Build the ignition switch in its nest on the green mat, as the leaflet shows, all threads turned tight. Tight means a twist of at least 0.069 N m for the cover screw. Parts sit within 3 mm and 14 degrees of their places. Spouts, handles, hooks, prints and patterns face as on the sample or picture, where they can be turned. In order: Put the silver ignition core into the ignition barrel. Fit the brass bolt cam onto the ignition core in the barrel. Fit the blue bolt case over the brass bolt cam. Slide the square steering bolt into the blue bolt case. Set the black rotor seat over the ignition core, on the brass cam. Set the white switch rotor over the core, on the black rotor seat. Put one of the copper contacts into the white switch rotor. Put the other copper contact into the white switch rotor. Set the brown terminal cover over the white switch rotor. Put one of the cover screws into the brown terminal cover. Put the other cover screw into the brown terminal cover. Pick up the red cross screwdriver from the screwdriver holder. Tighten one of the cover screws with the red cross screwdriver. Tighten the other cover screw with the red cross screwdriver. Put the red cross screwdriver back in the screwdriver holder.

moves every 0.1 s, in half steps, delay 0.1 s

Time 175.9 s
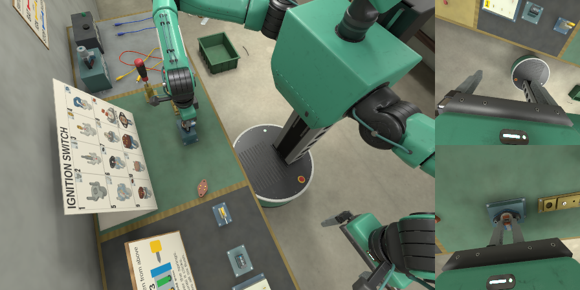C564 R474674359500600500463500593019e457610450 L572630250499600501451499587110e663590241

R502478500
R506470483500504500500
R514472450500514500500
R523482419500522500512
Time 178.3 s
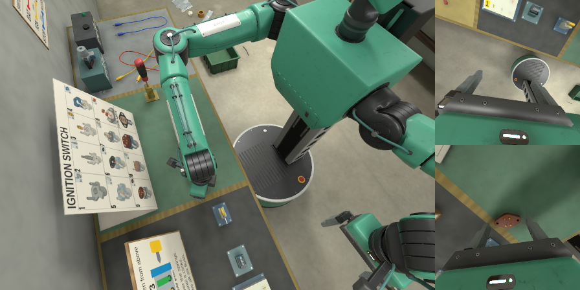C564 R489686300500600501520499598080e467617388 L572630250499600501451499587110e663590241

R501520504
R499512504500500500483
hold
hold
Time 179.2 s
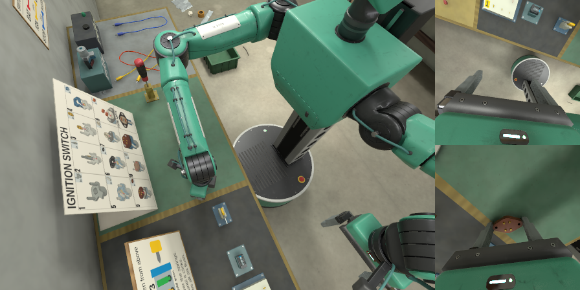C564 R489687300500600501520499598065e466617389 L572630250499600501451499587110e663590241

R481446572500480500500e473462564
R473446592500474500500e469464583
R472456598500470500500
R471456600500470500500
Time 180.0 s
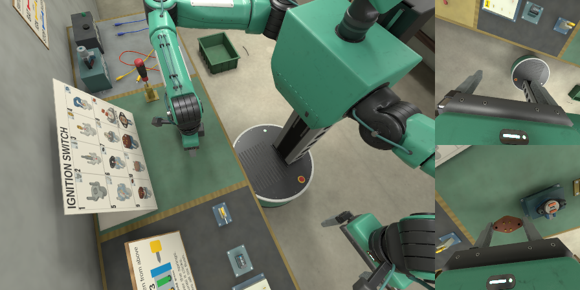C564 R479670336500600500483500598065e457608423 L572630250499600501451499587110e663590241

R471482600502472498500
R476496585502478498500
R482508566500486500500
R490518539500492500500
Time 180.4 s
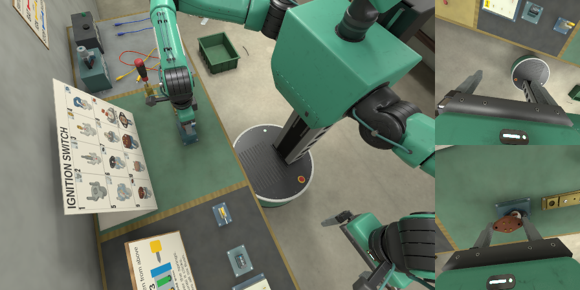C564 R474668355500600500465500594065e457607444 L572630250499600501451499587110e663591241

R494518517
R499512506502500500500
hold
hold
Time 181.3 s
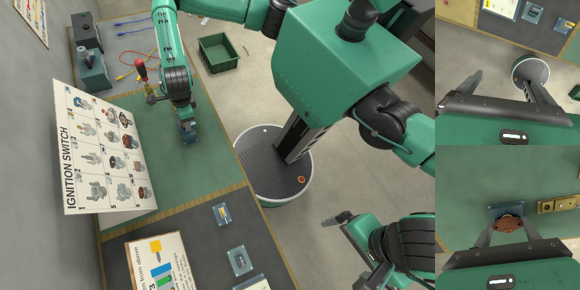C564 R472672358500600501462499593065e457609449 L572630250499600501451499587110e663590241

R502508502
R502508502
R502508502
R500508502
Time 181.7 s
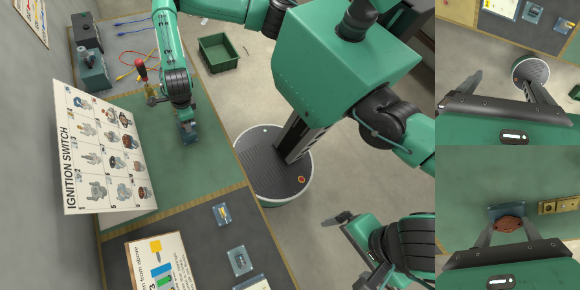C564 R472674358500600501462499593065e457610449 L572630250499600501451499587110e663590241

R500508502
R502508502
R502508502
R500498502
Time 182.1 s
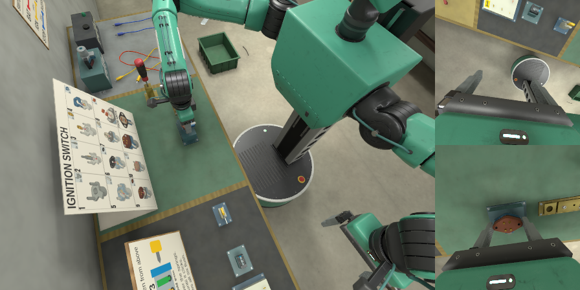C564 R472675358500600501462499593065e457611449 L572630250499600501451499587110e663590241

R502498502
hold
hold
hold
hold
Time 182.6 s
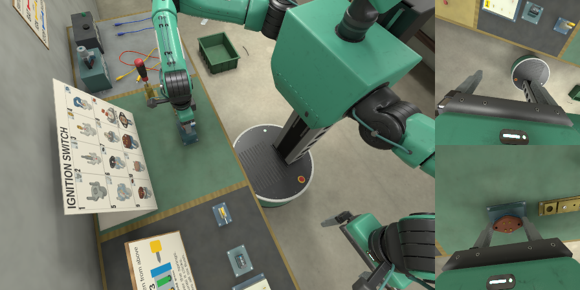C564 R472675358500600501462499593065e457611449 L572630250499600501451499587110e663590241

R502498502500500500509
hold
hold
R500490502
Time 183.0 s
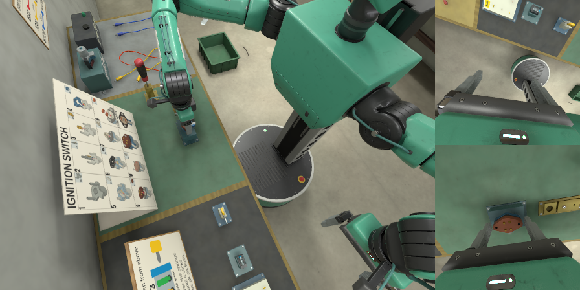C564 R472675358500600501462499593074e457611449 L572630250499600501451499587110e663590241

R500476502
R501462504
R501454506
R486464536
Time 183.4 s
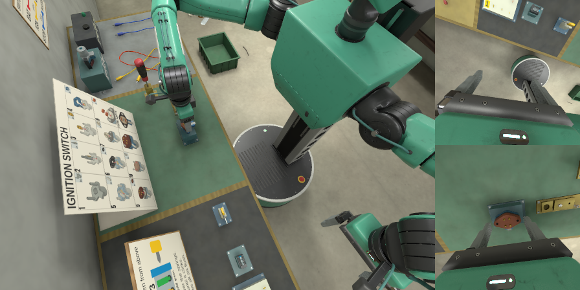C564 R472669359500600501462499593074e457609449 L572630250499600501451499587110e663590241

R469488581500500500491
R459510610500502500500e528510614
R459522610500502500482e533516609
R464530595e534518595
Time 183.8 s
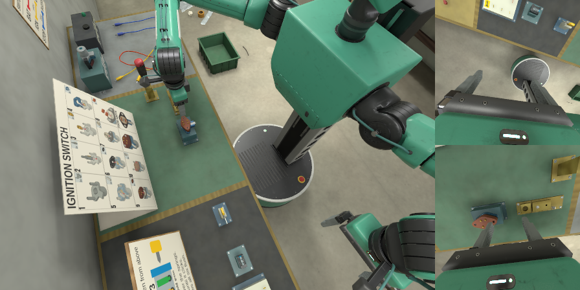C564 R465669378500600500463500593047e463610470 L572630250499600500451499587110e663590241

R468538585500500500477e535520579
R475544572
R482548556500502500500
R489540532
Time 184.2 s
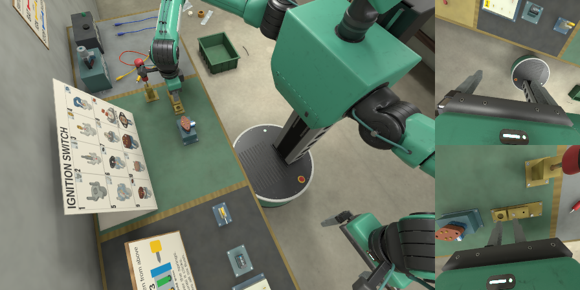C564 R460677392500600500463500593024e468613483 L572630250499600501451499587110e663591241

R495530515
R499516504
hold
hold
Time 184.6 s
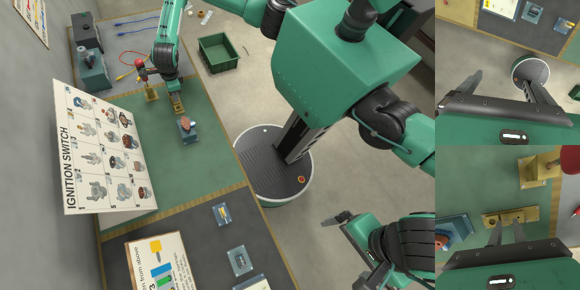C564 R458682395500600500464500593024e470616486 L572630250499600501451499587110e663590241

hold
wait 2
R502498498
hold
hold
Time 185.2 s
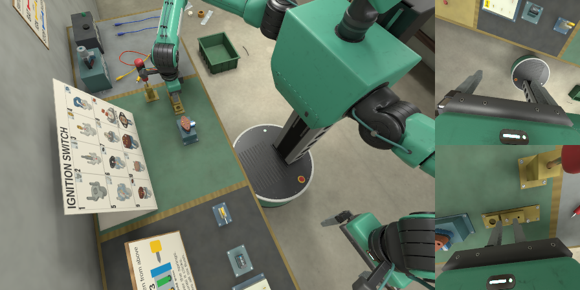C564 R459682395500600500464500593024e470616486 L572630250499600501451499587110e663590241

R502500500
R502510500
R500520502
R500522502
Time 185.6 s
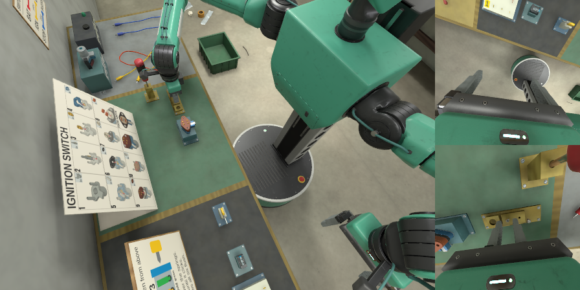C564 R459684395500600500464500593024e470616486 L572630250499600501451499587110e663590241

R502518502500498500484
R502510500
hold
R502500502500500500497
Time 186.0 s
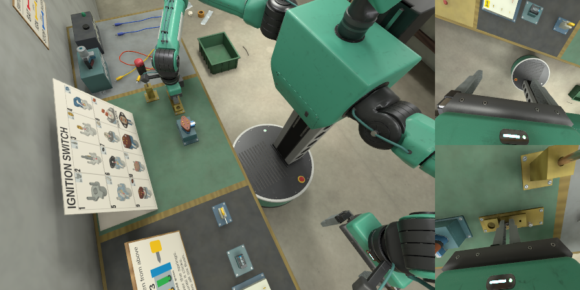C564 R459687395501600500463500593008e470618485 L572630250499600501451499587110e663590241

R502496502
R502484500
R503466496500496500500
R511450476500472500500
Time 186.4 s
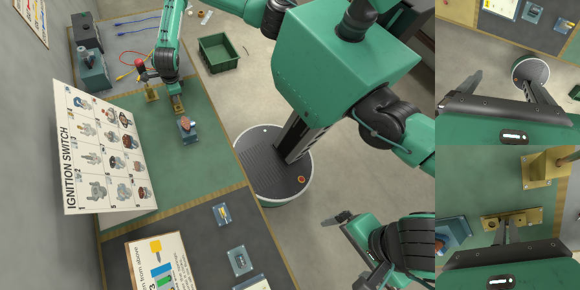C564 R459684394501600500462500593007e470617485 L571630250499600501451499587110e663590241

R520438451500446500500e476472456
R531438429500426500500e467466432
R536446415500414502500
R537456408500410500500
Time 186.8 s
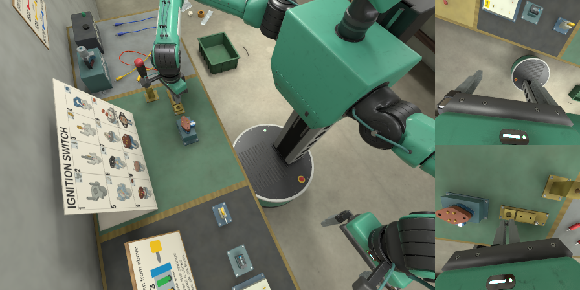C564 R464672380500600500422500563007e464611472 L572630250499600501451499587110e663590241

R539462408500410500500
R539468410500412500500e473482401
R536478415500420500500e480482408
R531494429498438500500
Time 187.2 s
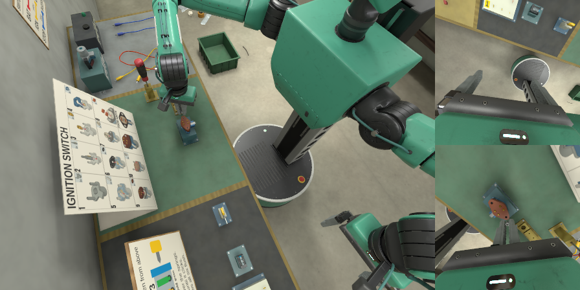C564 R471666363500600501401500511007e459608457 L571630250499600500451499587110e663590241

R525510448498456500500
R514516472500476500500
R506518491
R502512500
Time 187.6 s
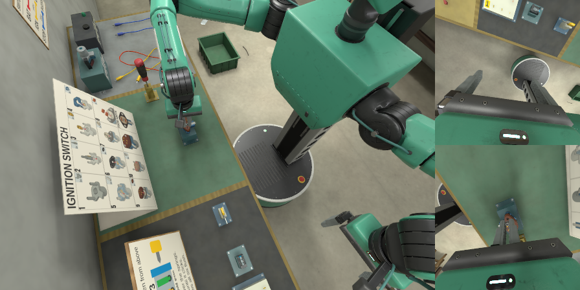C564 R475668353500600501401501483007e457609443 L572630250499600501451499587110e663590241

R500504502498500502500
hold
hold
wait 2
R501498504
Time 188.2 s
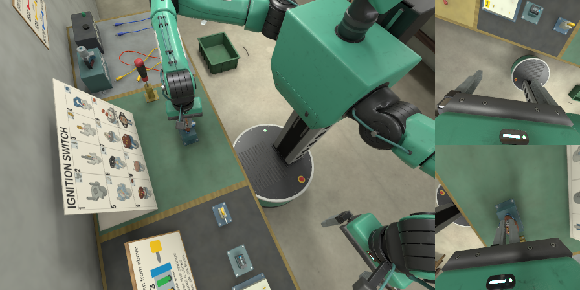C564 R475669353500600500401500483007e457609443 L572630250499600501451499587110e663591241

hold
R499498504
hold
hold
hold
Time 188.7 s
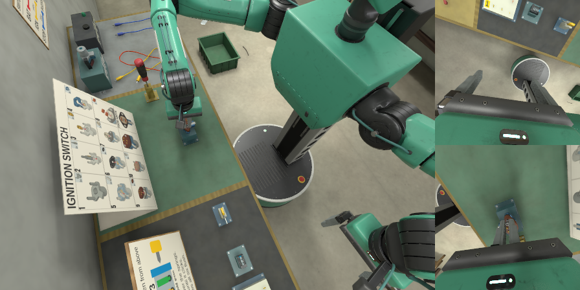C564 R475669353500600500401500483007e457609443 L572630250499600501451499587110e663591241

R502502502500500498500
R502504502
R502506502502500498500
R501508504
R501508504
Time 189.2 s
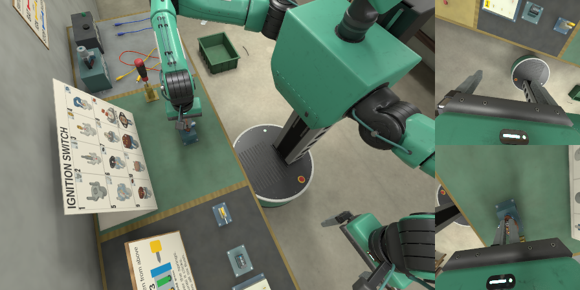C564 R475670353501600501401501483007e457610443 L572630250499600501451499587110e663591241

R502510502
R502510502
R500510502
R502498502
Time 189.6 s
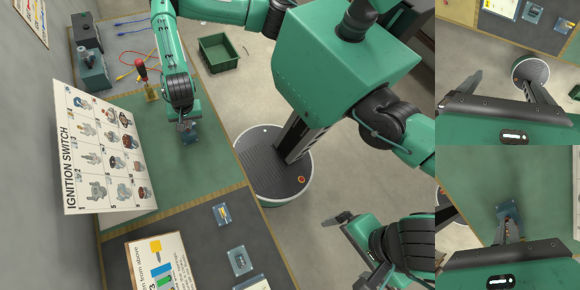C564 R475672353501600502401501483007e456611443 L572630250499600501451499587110e663591241

hold
hold
hold
hold
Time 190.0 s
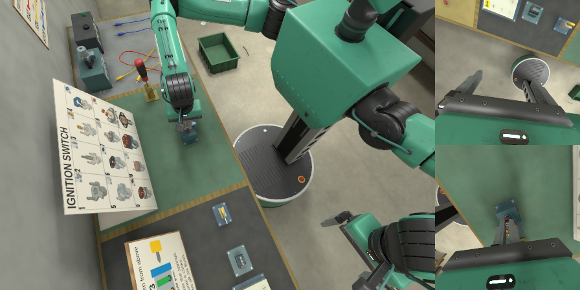C564 R475672353501600502401501483007e456611443 L572630250499600501451499587110e663591241

hold
R502498502500500500507
hold
hold
R499498504498500500500
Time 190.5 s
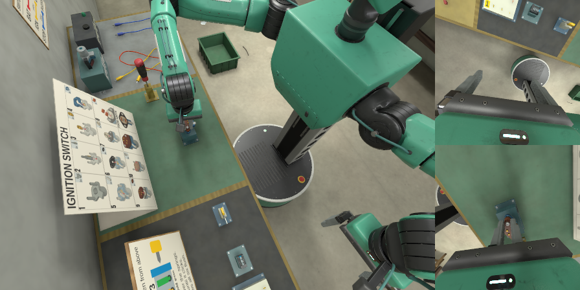C564 R475672353501600502401501483014e456611443 L572630250499600501451499587110e663591241

hold
R501488504
R501474506
R492468527500504500500
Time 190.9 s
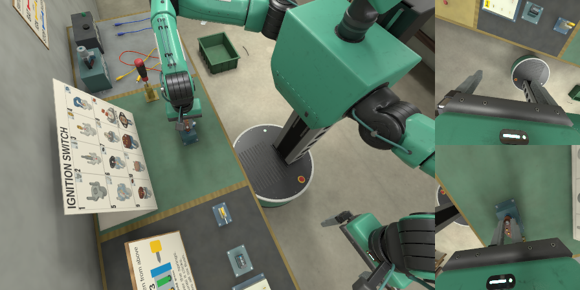C564 R475670353501600501401501483014e456611443 L572630250499600501451499587110e663591241

R482472558500508500503
R473484584500512500500
R467498599500516500500e522502601
R467510603500518500500e529506606
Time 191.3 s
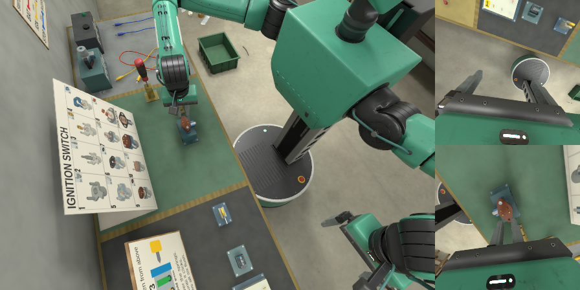C564 R471666366501600501401501490017e458609455 L572630250499600501451499587110e663591241

R467516599500518500506e534510603
R467520599500518502500
R467524599500518502500
R470528598500516500500
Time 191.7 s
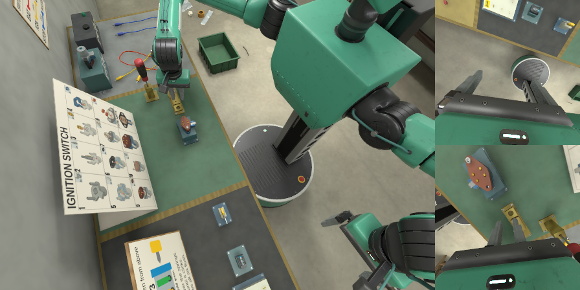C564 R463670387501600500400501503023e466611477 L572630250499600501451499587110e663591241

R469532594502516500500
R474538576502514500500
R482540558500510500500
R492534531
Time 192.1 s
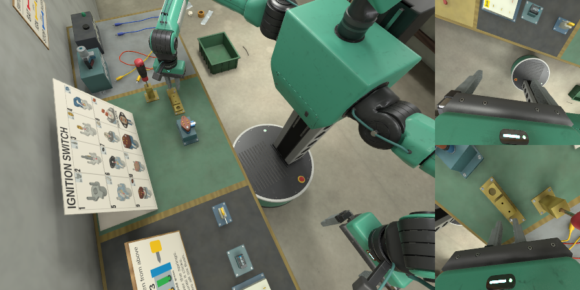C564 R458678405501600500401501514023e476616494 L572630250499600501451499587110e663591241

R497526514
R499512504
R502504502
hold
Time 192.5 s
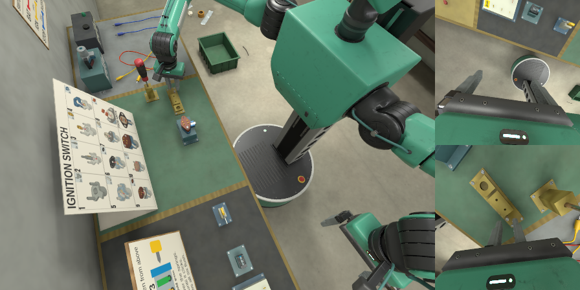C564 R456682408501600500401501515023e478618497 L571630250499600501451499587110e663590241

R502498500
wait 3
R502498498
hold
hold
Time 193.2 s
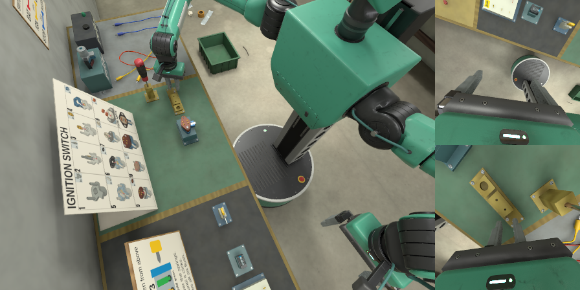C564 R457682408501600500401501515023e478618497 L572630250499600501451499587110e663590241

hold
R500510500
R500520500
R500522500e495502495
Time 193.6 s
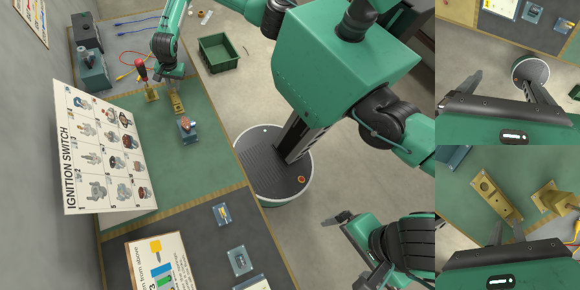C564 R457684407501600500401501515023e478618497 L572630250499600501451499587110e663590241

R502518500500502502484e495498495
R502510500
R502502500500500500500
hold
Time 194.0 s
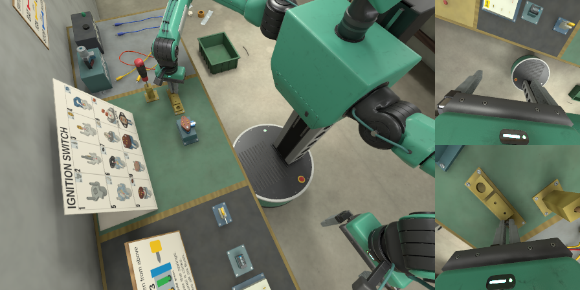C564 R456687407500600500401500516008e477618496 L572630250499600501451499587110e663590241

R502498500
R502486500500500500497
R503468496500498500500
R510448473500488502500
